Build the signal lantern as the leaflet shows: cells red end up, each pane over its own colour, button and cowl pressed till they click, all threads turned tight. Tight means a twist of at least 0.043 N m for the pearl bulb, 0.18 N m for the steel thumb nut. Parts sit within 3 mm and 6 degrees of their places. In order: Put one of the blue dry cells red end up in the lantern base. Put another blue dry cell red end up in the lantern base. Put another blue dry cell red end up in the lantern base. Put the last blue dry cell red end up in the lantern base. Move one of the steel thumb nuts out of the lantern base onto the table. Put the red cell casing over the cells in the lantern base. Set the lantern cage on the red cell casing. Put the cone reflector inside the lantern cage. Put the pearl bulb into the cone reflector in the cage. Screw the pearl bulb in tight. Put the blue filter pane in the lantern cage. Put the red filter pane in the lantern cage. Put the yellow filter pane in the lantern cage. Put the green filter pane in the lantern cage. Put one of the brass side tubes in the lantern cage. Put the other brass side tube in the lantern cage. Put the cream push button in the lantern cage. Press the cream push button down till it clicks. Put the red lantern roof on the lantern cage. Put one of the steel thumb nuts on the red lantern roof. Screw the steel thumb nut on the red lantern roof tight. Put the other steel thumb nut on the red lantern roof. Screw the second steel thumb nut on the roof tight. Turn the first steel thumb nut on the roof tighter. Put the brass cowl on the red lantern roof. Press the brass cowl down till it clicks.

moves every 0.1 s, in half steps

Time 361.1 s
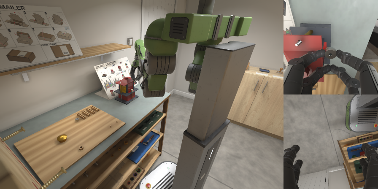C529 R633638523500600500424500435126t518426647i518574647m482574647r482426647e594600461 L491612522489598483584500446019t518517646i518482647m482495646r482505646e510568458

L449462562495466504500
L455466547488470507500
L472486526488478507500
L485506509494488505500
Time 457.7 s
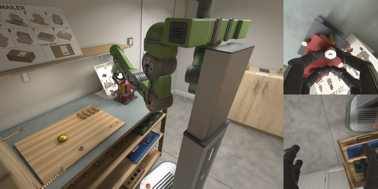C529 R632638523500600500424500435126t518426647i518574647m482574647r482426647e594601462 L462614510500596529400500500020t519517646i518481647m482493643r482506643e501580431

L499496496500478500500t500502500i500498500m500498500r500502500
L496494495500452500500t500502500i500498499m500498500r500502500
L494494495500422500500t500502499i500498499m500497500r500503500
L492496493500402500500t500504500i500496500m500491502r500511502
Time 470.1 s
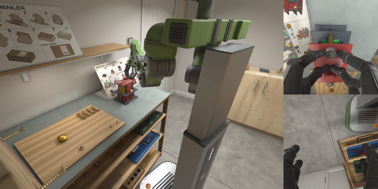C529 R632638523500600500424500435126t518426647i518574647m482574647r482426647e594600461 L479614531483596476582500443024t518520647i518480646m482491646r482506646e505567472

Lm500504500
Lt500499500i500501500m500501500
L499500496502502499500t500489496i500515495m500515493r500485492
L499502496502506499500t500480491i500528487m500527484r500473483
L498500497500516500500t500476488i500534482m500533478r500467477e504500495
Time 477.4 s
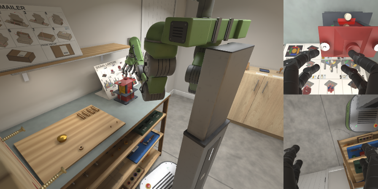C529 R632638524500600500424500434126t518426647i518574647m482574647r482426647e594601461 L475605531478596516441500419063t519547646i518468647m482468647r482532647e507576453

L451488414496500495500t500491501
L447500405496500495500t500487500
L446510403t500487500
L444516404496500498500e486528443
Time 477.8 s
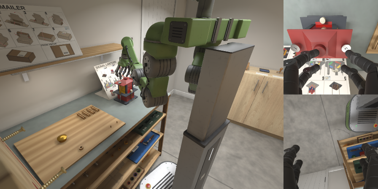C529 R632638523500600500424500434126t518426647i518574647m482574647r482426647e594601462 L465605513481597515441501419052t519536647i518468647m482468647r482532647e503578440

L444522407496498498500t500496500
L444526407496498495500
L443526405
L444528404496500498500
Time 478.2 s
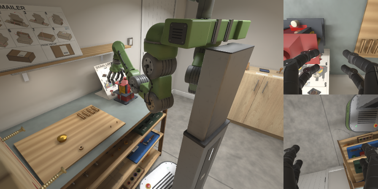C529 R632638523500600500424500435126t518426647i518574647m482574647r482426647e594601462 L453610495484598513441501419049t519532647i518468647m482468647r482532647e501584429

L445530406496500498500
L447530407
L445530409496500498500
L446530410495500496500
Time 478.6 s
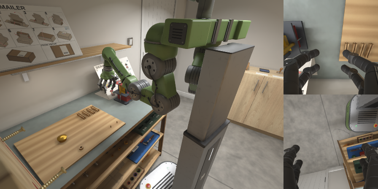C529 R632638523500600500424500435126t518426647i518574647m482574647r482426647e594601462 L442617476485598511441501419048t519532647i518468647m482468647r482532647e500588420

L446530410
L447528407498498497500
L448530406496498495500
L447528407494500495500
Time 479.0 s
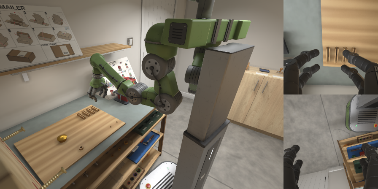C529 R632638523500600500424500435126t518426647i518574647m482574647r482426647e594601462 L431623457489599509441501419048t519532647i518468647m482468647r482532647e498590413

L447528407494500495500
L447528407495500496500
L447528407496498495500
L448528409496498495500
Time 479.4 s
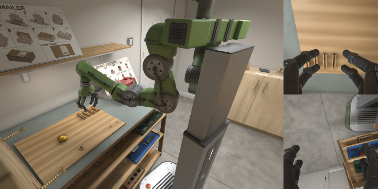C529 R632638523500600500424500435126t518426647i518574647m482574647r482426647e594601462 L419629438493600506441501419048t519532647i518468647m482468647r482532647e493590409

L448528409495500496500
L449528408495500496500
L449528408495500496500
L447528407495500496500
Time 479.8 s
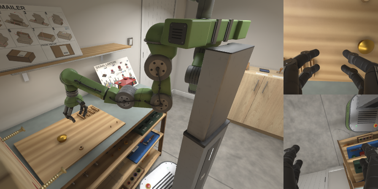C529 R632638523500600500424500435126t518426647i518574647m482574647r482426647e594601462 L408635419497600504442501419048t519532647i518468647m482468647r482532647e484590405

L448528409495500496500
L453526415496498498500
L457522424496498498500
L469520443496500498500
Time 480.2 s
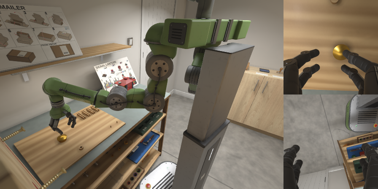C529 R632638523500600500424500435126t518426647i518574647m482574647r482426647e594601462 L398641402500600501442501419048t519532647i518468647m482468647r482532647e474589400

L480520465
L492518483
hold
hold
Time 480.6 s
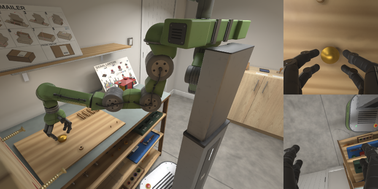C529 R632638523500600500424500435126t518426647i518574647m482574647r482426647e594601462 L395645397501600500442500419048t519532647i518468647m482468647r482532647e471590398

hold
hold
hold
hold
L504498502
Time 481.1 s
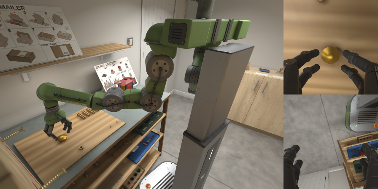C529 R632638523500600500424500435126t518426647i518574647m482574647r482426647e594601462 L395645397500600500442500419048t519532647i518468647m482468647r482532647e471590398

hold
hold
hold
L502514499e500496500
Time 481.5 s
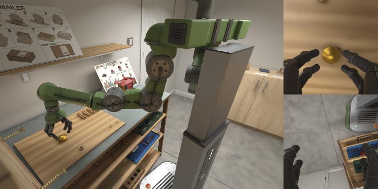C529 R632638523500600500424500435126t518426647i518574647m482574647r482426647e594601462 L395645397500600500442500419048t519532647i518468647m482468647r482532647e472590399

L500530497
L500536497
L502530499
L503518500
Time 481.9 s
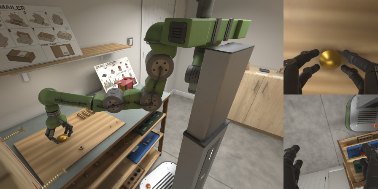C529 R632638523500600500424500435126t518426647i518574647m482574647r482426647e594601462 L395652397501600500442500419048t519532647i518468647m482468647r482532647e472591399

L503506500
hold
hold
Lt500494500i500506500m500506500r500495500
Lt500488500i500511500m500511500r500489500
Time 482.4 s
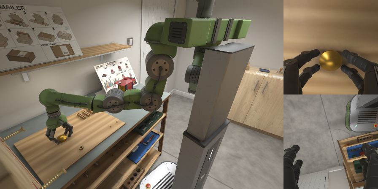C529 R632638523500600500424500435126t518426647i518574647m482574647r482426647e594601462 L395652397500600500442500419043t519529647i518470647m482470647r482530647e472592399

Lt500488500i500512500m500512500r500488500
Lt500496499i500505499m500505499r500494499
Lt500494497i500510497m500511497r500490497
Lt500490495i500517494m500517494r500484494
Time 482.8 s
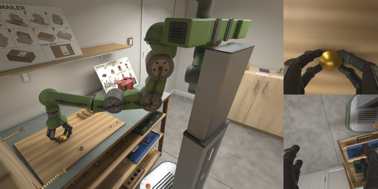C529 R632638523500600500424500435126t518426647i518574647m482574647r482426647e594601462 L395652397500600500442500419033t519524646i518475647m482475647r482525647e472592399

Lt500489496
hold
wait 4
L502490499e500486500
L504480502
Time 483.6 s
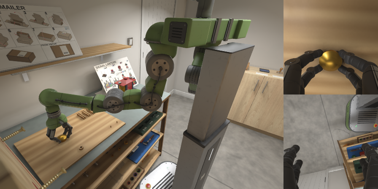C529 R632638523500600500424500435126t518426647i518574647m482574647r482426647e594601462 L395652397500600500442500419031t519523646i518476646m482476646r482524646e472591399

L510474513
L519474528
L532468551
L546466573
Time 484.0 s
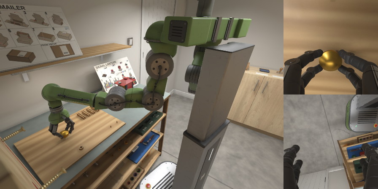C529 R632638523500600500424500435126t518426647i518574647m482574647r482426647e594600461 L398647403500600500442500419031t519523646i518476646m482476646r482524646e475590401

L554464587
L556464593503498500500
L555464594
L555464594
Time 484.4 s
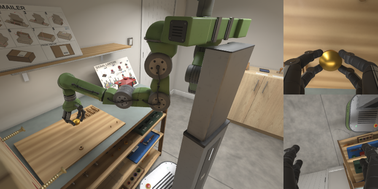C529 R632638523500600500424500435126t518426647i518574647m482574647r482426647e594600461 L409639421499600501442500418031t519523646i518476646m482476646r482524646e484590407

L555464594
L555464594
L555464594
L553464593
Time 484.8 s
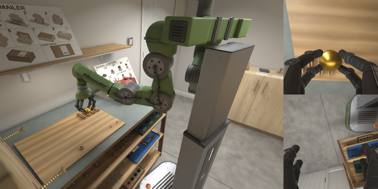C529 R632638523500600500424500435126t518426647i518574647m482574647r482426647e594600461 L420632441499600500443500418031t519523646i518476646m482476646r482524646e490588412

L552464594
L552464594503500500500
L550464595
L552464594
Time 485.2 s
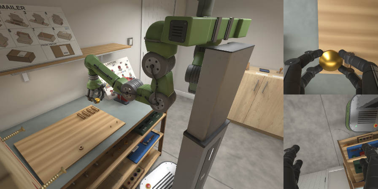C529 R632638523500600500424500435126t518426647i518574647m482574647r482426647e594600461 L430625460499600501443500418031t519523646i518476646m482476646r482524646e492586419

L550462595
L550462595500500500500
L551462592
L551460589
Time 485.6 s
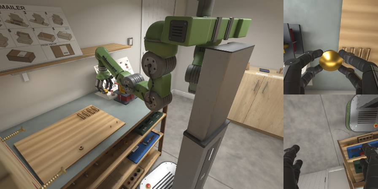C529 R632638523500600500424500435126t518426647i518574647m482574647r482426647e594600461 L441618480498600500443499418031t519523646i518476646m482476646r482524646e493581428

L554456587
L556454586
L559456583t499491498
L560456585e511458550
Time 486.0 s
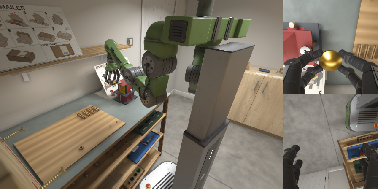C529 R632638523500600500424500435126t518426647i518574647m482574647r482426647e594600461 L452609498498600500443499418031t519523646i518476646m482476646r482524646e494574439

L563462585e513456553
Re500500500 L562466584e514460555
L558474576502500499500
L551478567500498497500
